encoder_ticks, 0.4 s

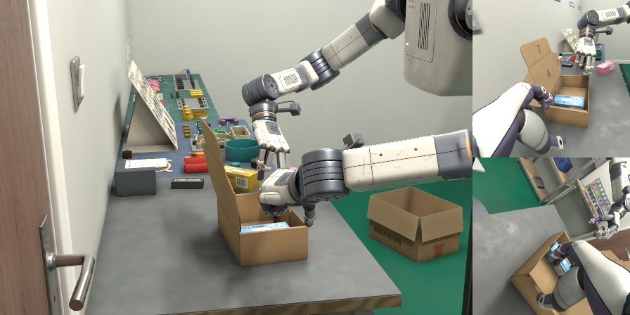R joints 41 42 -63 105 81 -60 -70, 447 -77 111, 25 10 -96, -37 93 0, 60, tips 15 10 124, 23 84 126, 7 85 126, -10 40 66, -21 39 59. L joints 21 64 -41 97 124 -49 -47, 447 236 153, -21 -51 -84, -66 71 -26, 57, tips 14 -11 124, 23 -82 126, 6 -83 125, -10 -40 67, -21 -39 60. Torso joints 810. Base. Camera 644 1303 582, -8 -95 -28, -100 9 -2
2512,2521,1335,3238,2973,1365,1246,60,15,10,124,23,84,126,7,85,126,-10,40,66,-21,39,59,2282,2777,1581,3152,3460,1486,1508,57,14,-11,124,23,-82,126,6,-83,125,-10,-40,67,-21,-39,60,810,0,0,2048

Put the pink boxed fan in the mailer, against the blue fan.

2466,2692,1388,3238,3170,1272,920,66,15,7,124,23,87,126,7,88,125,-10,40,66,-21,39,60,2282,2777,1581,3152,3459,1486,1508,57,14,-10,124,23,-83,126,6,-83,125,-10,-40,67,-21,-39,60,810,0,0,2048
